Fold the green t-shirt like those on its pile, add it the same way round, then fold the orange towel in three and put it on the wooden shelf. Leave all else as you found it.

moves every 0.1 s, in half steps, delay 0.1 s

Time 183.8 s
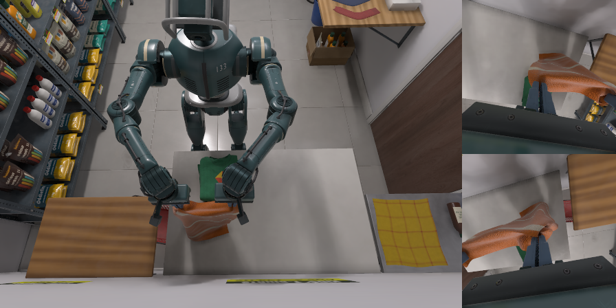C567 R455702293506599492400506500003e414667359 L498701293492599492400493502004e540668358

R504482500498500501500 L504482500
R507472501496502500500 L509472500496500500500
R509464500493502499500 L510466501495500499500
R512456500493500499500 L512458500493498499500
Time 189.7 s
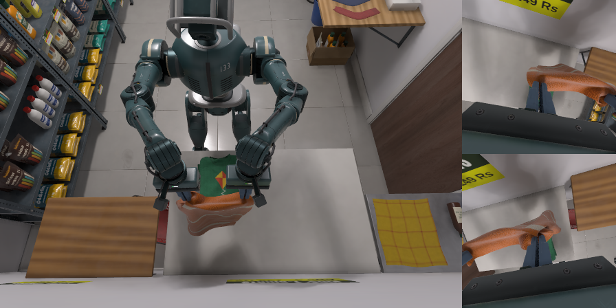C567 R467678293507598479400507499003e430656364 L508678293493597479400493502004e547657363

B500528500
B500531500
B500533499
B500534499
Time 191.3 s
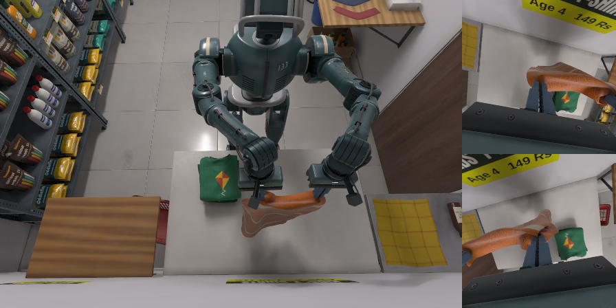C567 R520678293507598479400507499003e483656363 L561678293493597479400493502004e600657362

hold
B498503500
B492508500
B484515500
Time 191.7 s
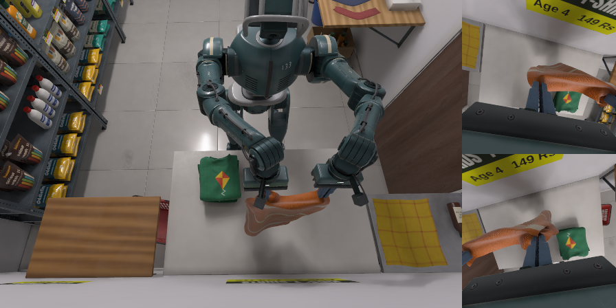C567 R522678293507598479400507499003e485656364 L564678293493597479400493502004e603657362

B476522501
B471527501
B468530500
B465532500
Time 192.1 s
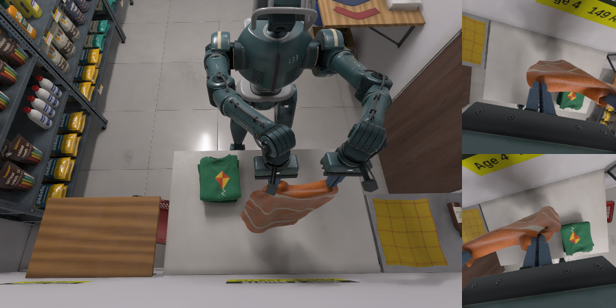C567 R532678303507598479400507499003e494656373 L573678302493597479400493502004e612657372

B465533501
B466532501
B469529501
B474524500
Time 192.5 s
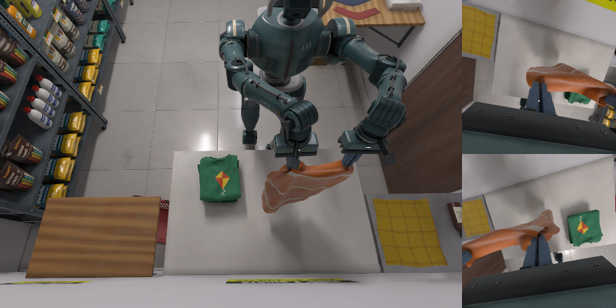C567 R547678318507598479400507499003e509656388 L588677318493597479400493502004e627657387

B480518500
B487512500
hold
hold
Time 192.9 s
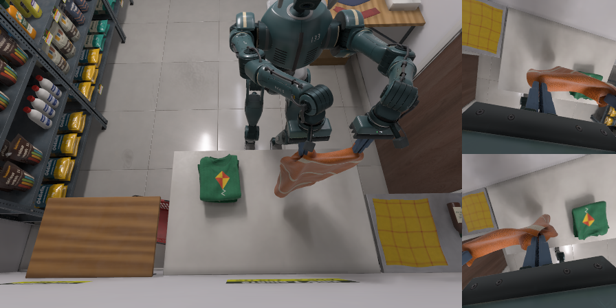C567 R556677328507598479400507499003e518656398 L597677328493597478400493502004e635657397

hold
hold
hold
hold
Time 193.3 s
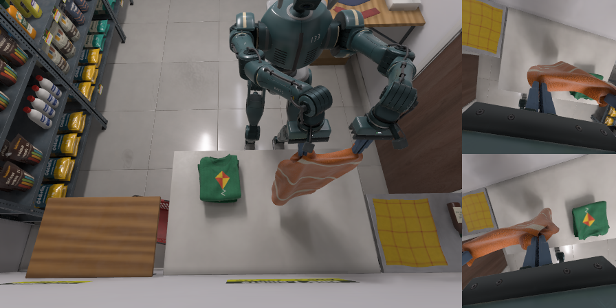C567 R555678327507598479400507499003e518656397 L596678327493597479400493502004e635657397

hold
hold
hold
hold
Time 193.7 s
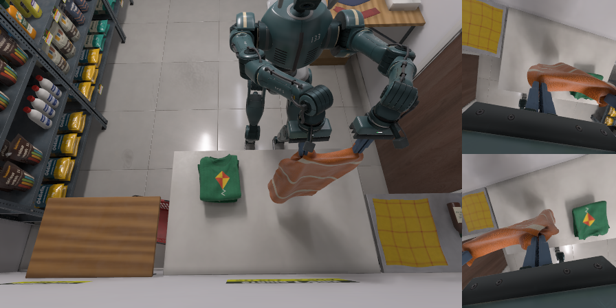C567 R555678327507598479400507499003e518656398 L596678327493597479400493502004e635657397

L500500500
hold
hold
hold
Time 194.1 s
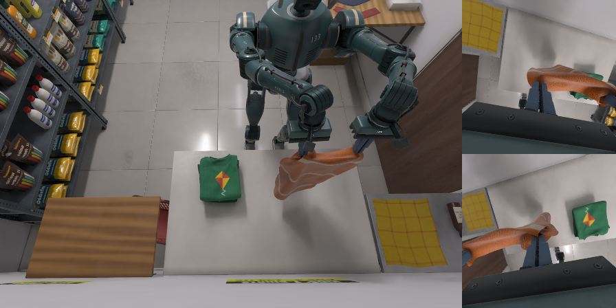C567 R555678327507598479400507499003e518656398 L596678327493597479400493502004e635657397

hold
hold
hold
hold
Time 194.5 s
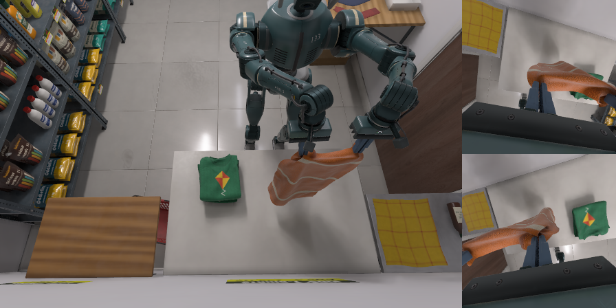C567 R555678327507598479400507499003e518656398 L596678327493597479400493502004e635657397

hold
hold
hold
hold
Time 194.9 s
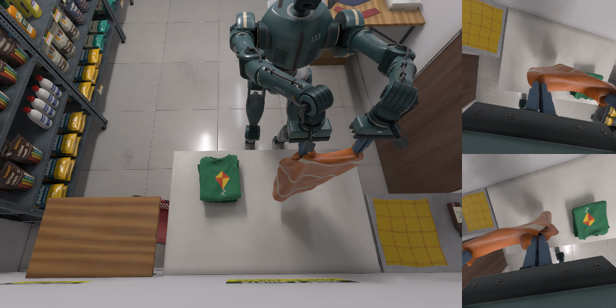C567 R555678327507598479400507499003e518656398 L596678327493597479400493502004e635657397

hold
hold
hold
hold
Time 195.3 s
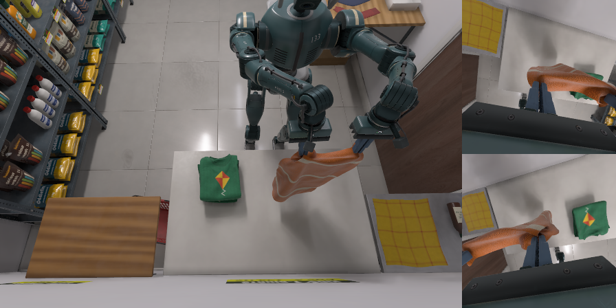C567 R555678327507598479400507499003e518656398 L596678327493597479400493502004e635657397

hold
hold
hold
hold
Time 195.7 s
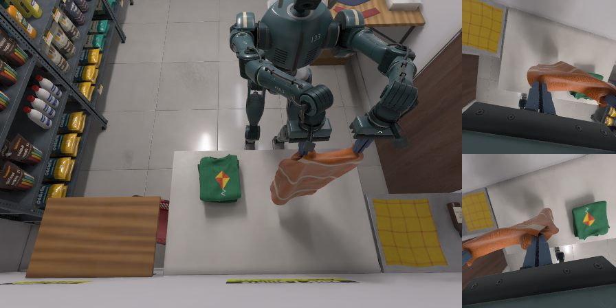C567 R555678327507598479400507499003e518656398 L596678327493597479400493502004e635657397

hold
hold
hold
hold
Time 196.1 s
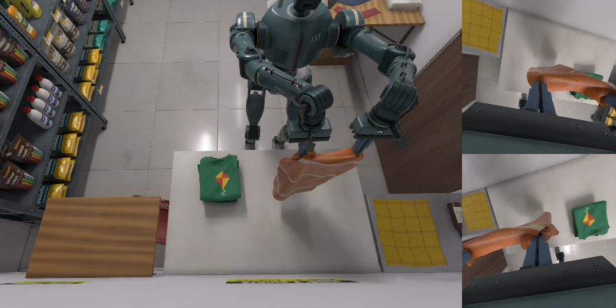C567 R555678327507598479400507499003e518656398 L596678327493597479400493502004e635657397

hold
hold
hold
hold
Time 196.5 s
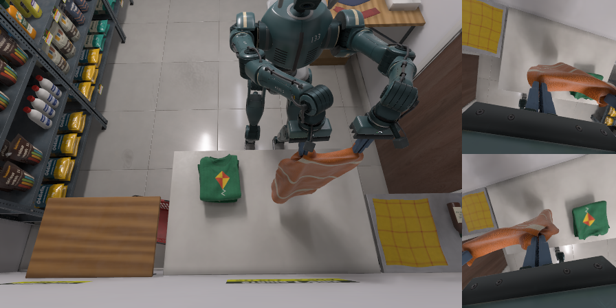C567 R555678327507598479400507499003e518656398 L596678327493597479400493502004e635657397

hold
hold
hold
hold
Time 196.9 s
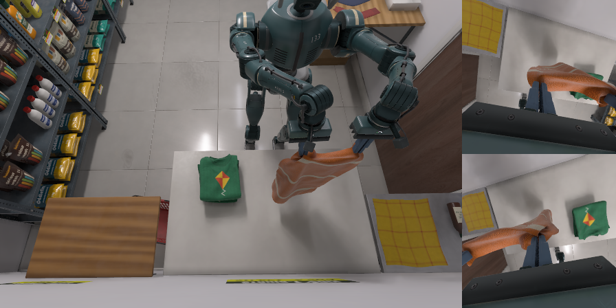C567 R555678327507598479400507499003e518656398 L596678327493597479400493502004e635657397

hold
hold
hold
hold
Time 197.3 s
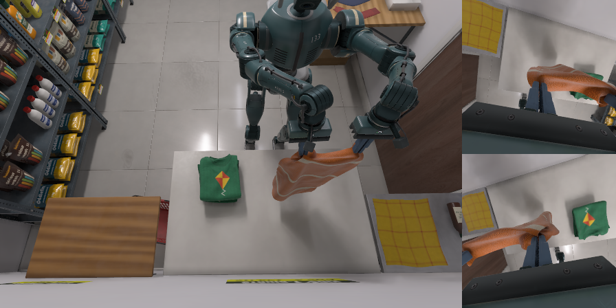C567 R555678327507598479400507499003e518656398 L596678327493597479400493502004e635657397

hold
hold
hold
hold
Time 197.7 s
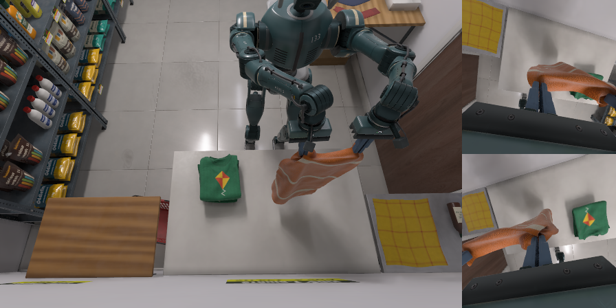C567 R555678327507598479400507499003e518656398 L596678327493597479400493502004e635657397

hold
hold
hold
hold
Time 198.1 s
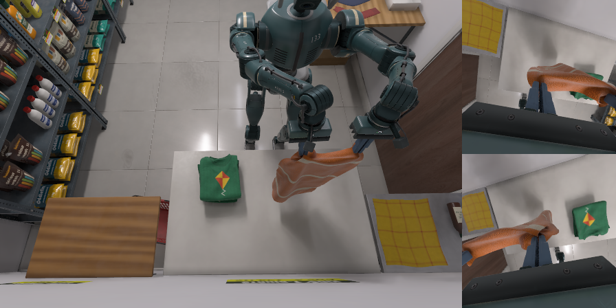C567 R555678327507598479400507499003e518656398 L596678327493597479400493502004e635657397

hold
hold
hold
hold
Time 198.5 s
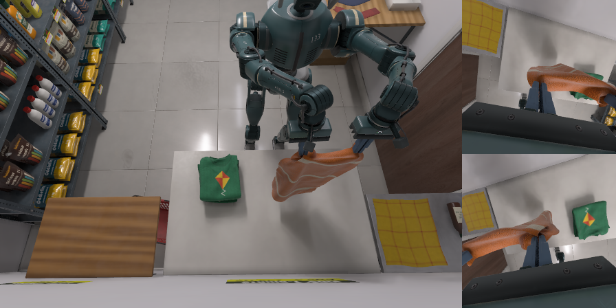C567 R555678327507598479400507499003e518656398 L596678327493597479400493502004e635657397

hold
hold
hold
hold
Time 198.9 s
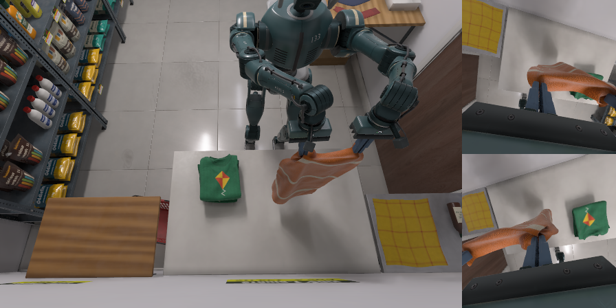C567 R555678327507598479400507499003e518656398 L596678327493597479400493502004e635657397

hold
hold
hold
hold
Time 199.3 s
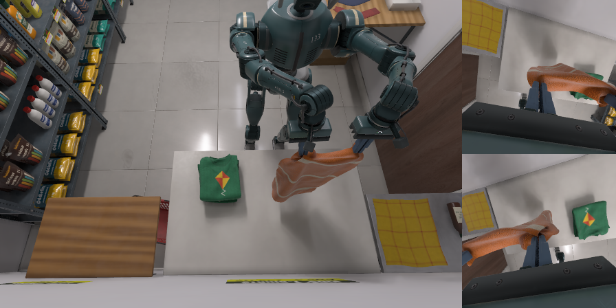C567 R555678327507598479400507499003e518656398 L596678327493597479400493502004e635657397

hold
hold
hold
hold
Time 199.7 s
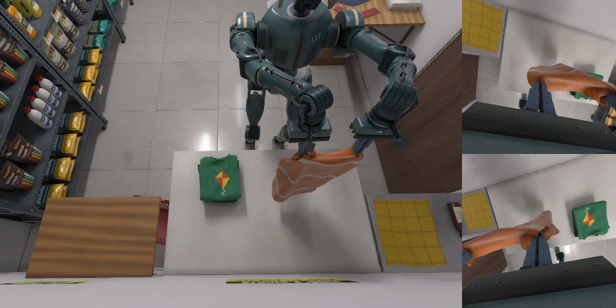C567 R555678327507598479400507499003e518656398 L596678327493597479400493502004e635657397

hold
hold
hold
hold
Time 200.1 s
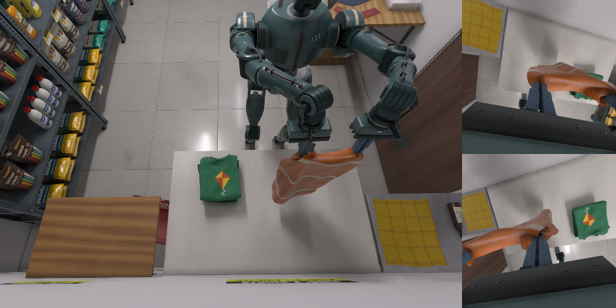C567 R555678327507598479400507499003e518656398 L596678327493597479400493502004e635657397

R500500509 L500500509502500499500
R500500521503500501500 L500500521
R500500532504500500500 L501500534504500500500
R501500543506500499500 L503502542505500501500
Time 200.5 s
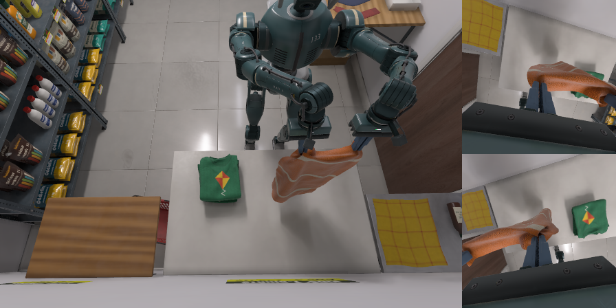C567 R555678330507598480400506499003e515656397 L596678330493598480400494502004e637657397

R502502552506500499500 L502504552507500501500
R501504559507500501500 L501504559509500500500e543496515
R501504562509502500500 L501504559509500500500e540486518
R502502561509502500500 L502504561509500500500e537484520
